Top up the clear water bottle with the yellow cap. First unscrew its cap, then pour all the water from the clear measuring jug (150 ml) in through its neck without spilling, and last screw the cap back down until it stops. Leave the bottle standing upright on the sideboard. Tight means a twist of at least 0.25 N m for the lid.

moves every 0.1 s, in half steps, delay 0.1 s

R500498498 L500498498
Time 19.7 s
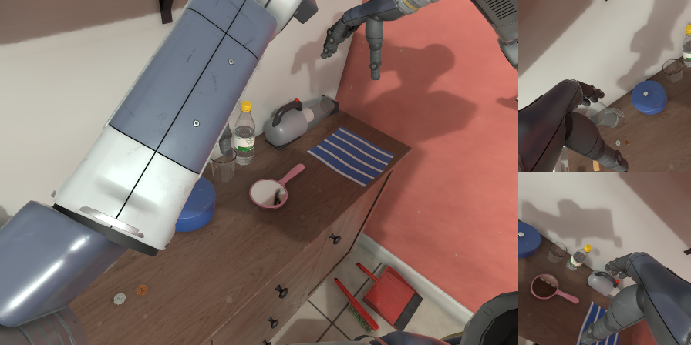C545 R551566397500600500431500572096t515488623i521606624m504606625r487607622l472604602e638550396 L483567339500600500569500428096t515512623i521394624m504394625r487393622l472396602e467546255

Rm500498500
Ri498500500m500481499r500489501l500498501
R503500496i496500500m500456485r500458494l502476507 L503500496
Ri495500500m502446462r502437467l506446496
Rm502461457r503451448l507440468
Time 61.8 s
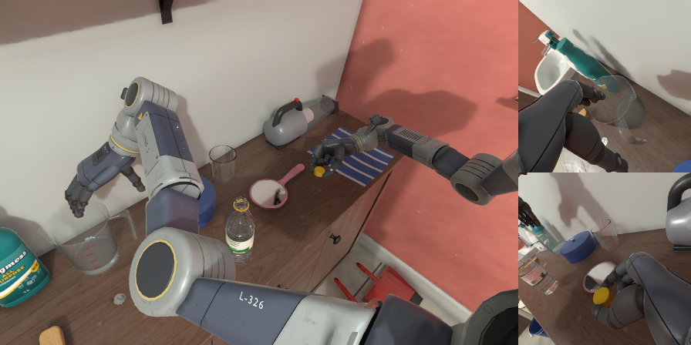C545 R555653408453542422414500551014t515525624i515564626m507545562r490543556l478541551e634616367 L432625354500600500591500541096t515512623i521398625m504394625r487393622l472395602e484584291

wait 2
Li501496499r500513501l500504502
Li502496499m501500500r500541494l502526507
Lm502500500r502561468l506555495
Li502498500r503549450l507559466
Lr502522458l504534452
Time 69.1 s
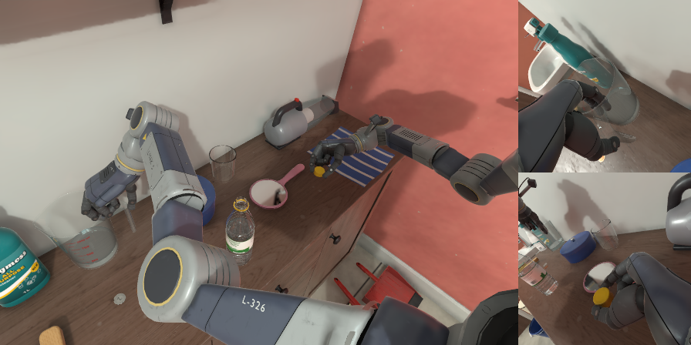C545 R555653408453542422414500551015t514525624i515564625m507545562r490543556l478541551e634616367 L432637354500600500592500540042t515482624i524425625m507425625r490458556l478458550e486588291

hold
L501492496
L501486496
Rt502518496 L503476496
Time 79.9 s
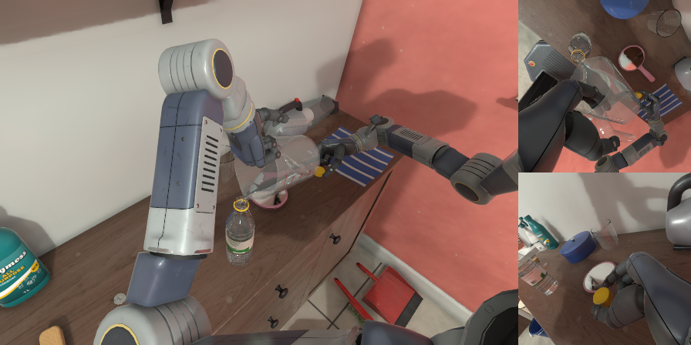C545 R555653408453542422414500551014t515525625i515564625m507545562r490543556l478541551e634616367 L514586362574529560523404519042t516481624i524425625m507425625r490457556l478458550e478591274

L499496496502500498500
hold
hold
L501498494500500498500
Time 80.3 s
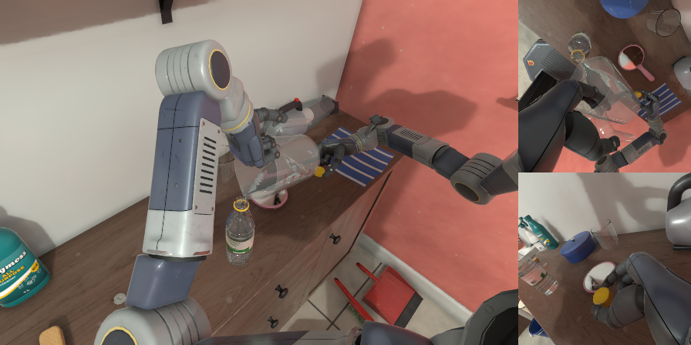C545 R555653408453542422414500551014t515525625i515564625m507545562r490543556l478541551e634616367 L514586362575529560522404518042t516481624i524425625m507425625r490457556l478458550e478591274

hold
L499498496502500498500
hold
hold
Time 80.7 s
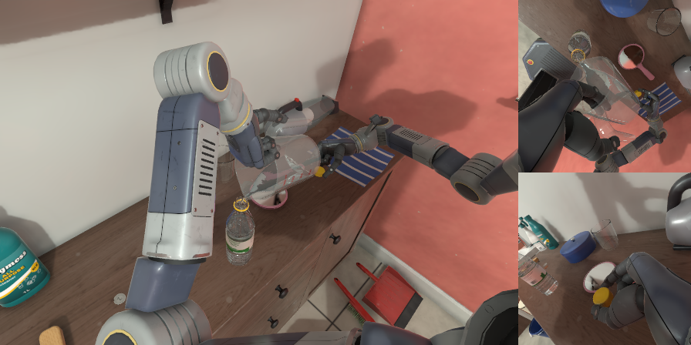C545 R555653408453542422414500551014t515525625i515564625m507545562r490543556l478541551e634616367 L514586361575527560521404517042t516481624i524425625m507425625r490457556l478458550e479592273

L499496496502500498500
hold
hold
L501498496500500498500
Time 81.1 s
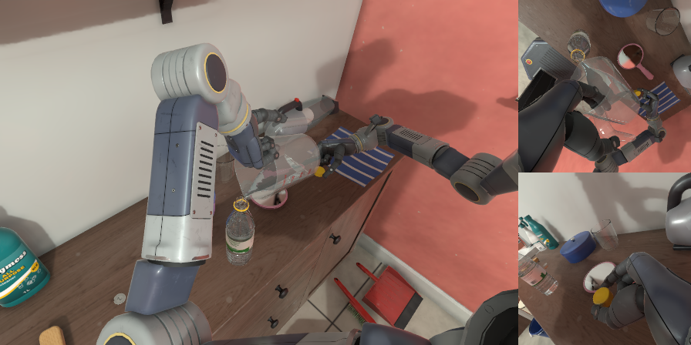C545 R555653408453542422414500551014t515525625i515564625m507545562r490543556l478541551e634616367 L514586361575527561521404516042t516481624i524425625m507425625r490457556l478458550e479592273

L499498496
L499498496502500498500
hold
L499498496
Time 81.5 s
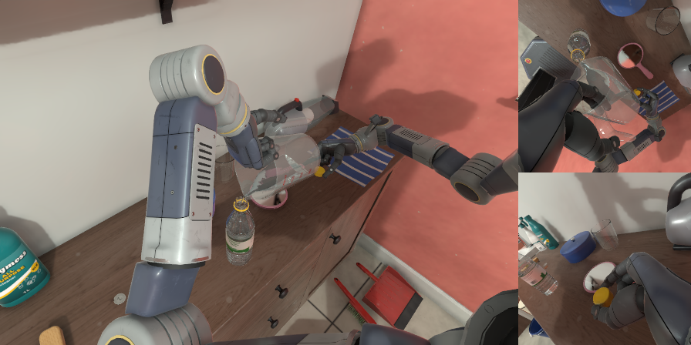C545 R555653408453542422414500551014t515525625i515564625m507545562r490543556l478541551e634616367 L514586361575525561520403516042t516482624i524425625m507425625r490457556l478458550e479593272

L499496496
L499496496500500498500
hold
L499498496502500498500
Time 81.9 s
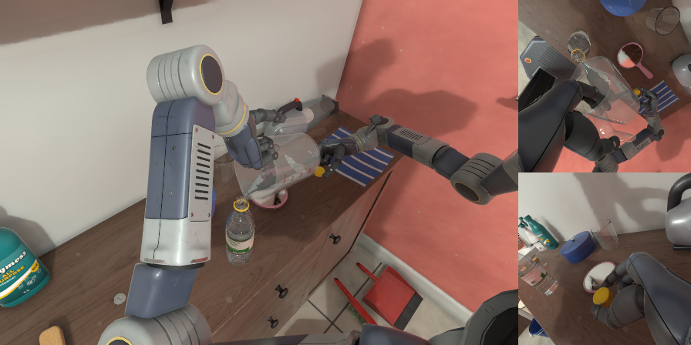C545 R555653408453542422414500551014t515525625i515564625m507545562r490543556l478541551e634616367 L513585361575525561519403516042t516482624i524425625m507425625r490457556l478458550e479593272

hold
L501498496502500498500
L501498496
hold
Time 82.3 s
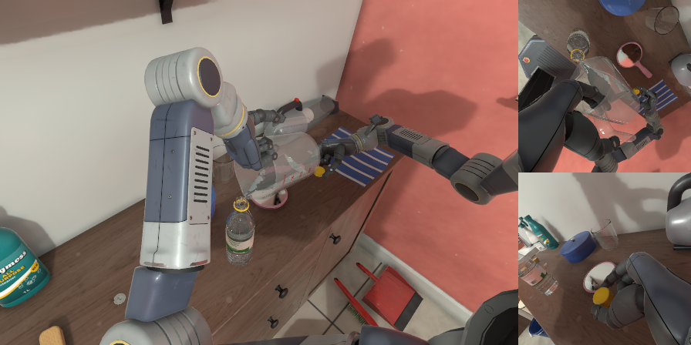C545 R555653408453542422414500551014t515525625i515564625m507545562r490543556l478541551e634616367 L513585360576524561519403515042t516482624i524425625m507425625r490457556l478458550e479593272

L499498496500500498500
hold
hold
L501498496
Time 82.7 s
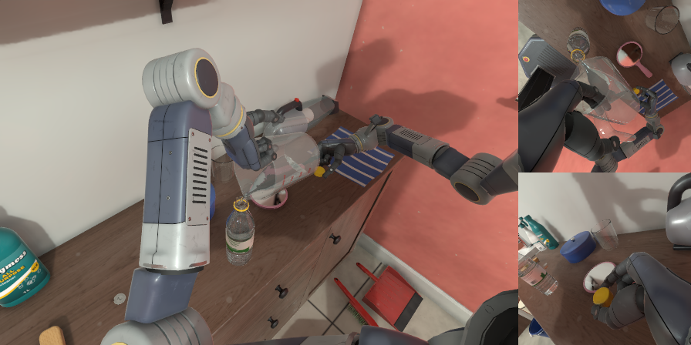C545 R555653408453542422414500551014t515525625i515564625m507545562r490543556l478541551e634616367 L513585360576523561518403515042t516482624i524425625m507425625r490457556l478458550e479593272

hold
hold
hold
L501498496502500498500
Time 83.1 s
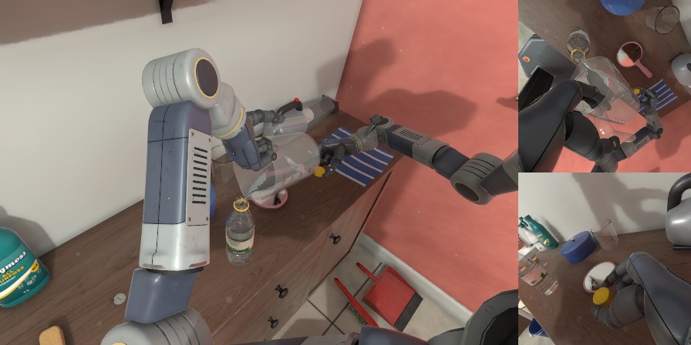C545 R555653408453542422414500551014t515525625i515564625m507545562r490543556l478541551e634616367 L513585360576523561518403515042t516482624i524425625m507425625r490457556l478458550e479593271

hold
L499496496
hold
L499498496502500498500
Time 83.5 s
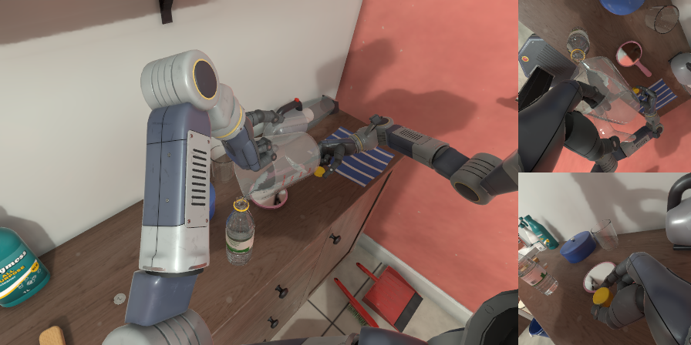C545 R555653408453542422414500551014t515525625i515564625m507545562r490543556l478541551e634616367 L513585360576522561517403514042t516482624i524425625m507425625r490457556l478458550e479594271

hold
L499498496
hold
Rt502518495 L499496496500500498500
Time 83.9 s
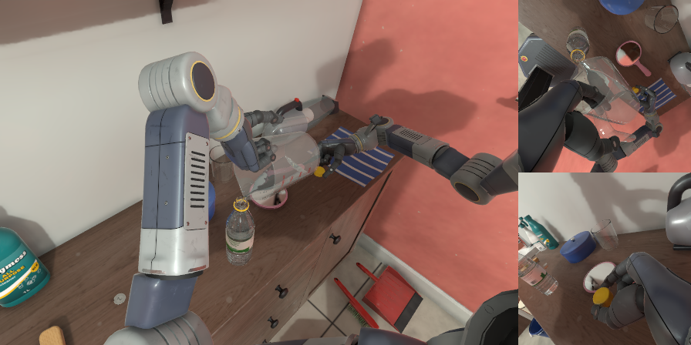C545 R555653408453542422414500551014t515525625i515564625m507545562r490543556l478541551e634616367 L512585360576521561517402513042t516482624i524425625m507425625r490457556l478458550e479594271

hold
L499498496502500498500
hold
L499498496502500498500
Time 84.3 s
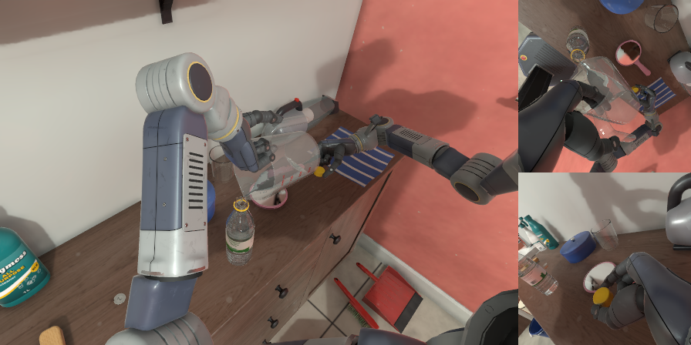C545 R555653408453542422414500551014t515525624i515564626m507545562r490543556l478541551e634616367 L512585360576520561516402513042t516482624i524425625m507425625r490457556l478458550e480595270

hold
L499498496
L499498496502500498500
L499496496
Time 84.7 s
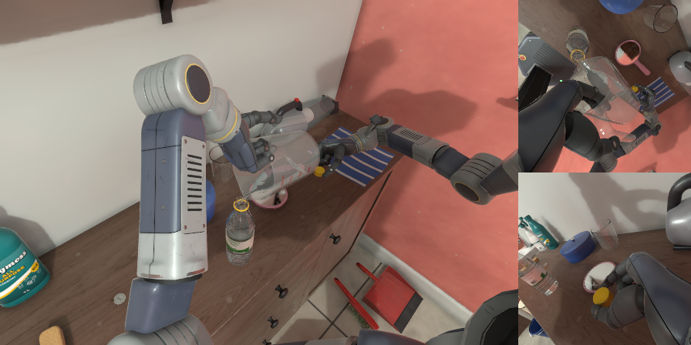C545 R555653408453542422414500551014t515525624i515564626m507545562r490543556l478541551e634616367 L512585359576519562515402512042t516482624i524425625m507425625r490457556l478458550e480595270

L499496496500500498500
L499498496500500498500
L499498496502500498500
L499498496502500498500
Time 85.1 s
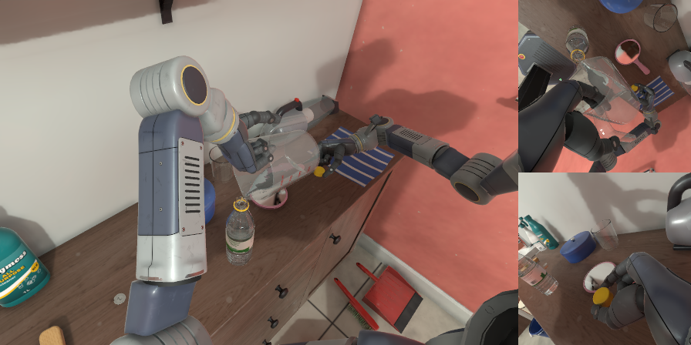C545 R555653408453542422414500551014t515525624i515564625m507545562r490543556l478541551e634616367 L511585359577518562514402511042t516482624i524425625m507425625r490457556l478458550e480596269

hold
L499498496502500498500
L499498496503500496500
hold
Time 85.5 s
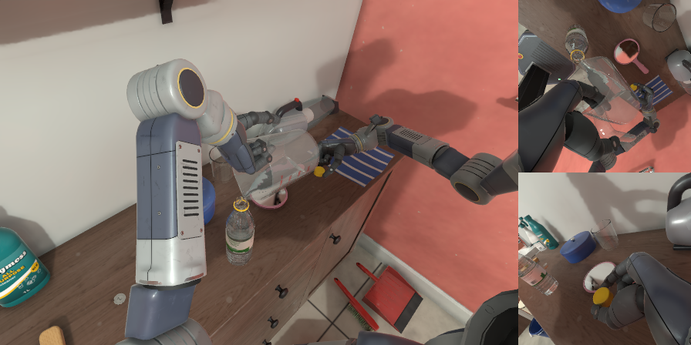C545 R555653408453542422414500551014t515525624i515564626m507545562r490543556l478541551e634616367 L511584359577516562513401510042t516482624i524425625m507425625r490457556l478458550e480597269

L499498496
hold
L499496496502500498500
hold
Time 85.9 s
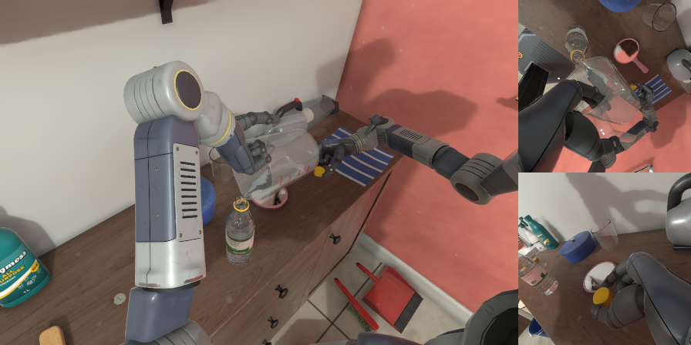C545 R555653408453542422414500551014t515525624i515564626m507545562r490543556l478541551e634616367 L510584359577515562512401509042t516482624i524425625m507425625r490457556l478458550e480597268

L499498494502500498500
hold
L499498496500500498500
hold
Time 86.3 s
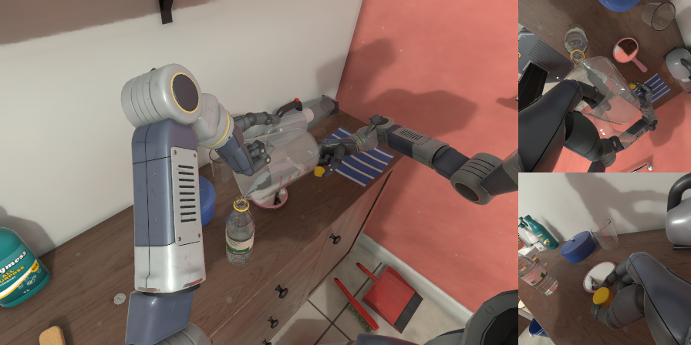C545 R555653408453542422414500551014t515525624i515564626m507545562r490543556l478541551e634616367 L510584358577514562511401509042t516482624i524425625m507425625r490457556l478458550e481597268

hold
hold
hold
L501498496502500498500
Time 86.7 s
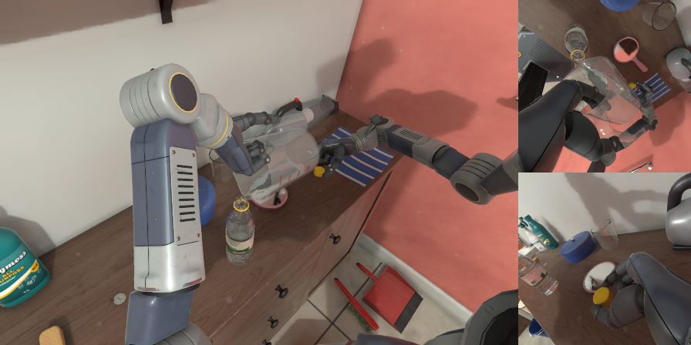C545 R555653408453542422414500551014t515525624i515564626m507545562r490543556l478541551e634616367 L510584358577514562511401509042t516482624i524425625m507425625r490457556l478458550e481597268

hold
L499498496
L499498496502500498500
L499498496
